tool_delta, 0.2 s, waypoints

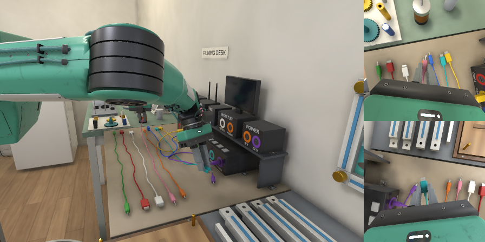R 71 325 588, 28 91 -31, -76 1 -65, 17. L -207 326 1092, 0 91 42, 100 1 -1, 12. Camera 400, 0 29 96, 100 -1 0

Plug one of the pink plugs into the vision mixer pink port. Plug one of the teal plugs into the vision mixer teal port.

R502489471514501469483 L500533471485500531488
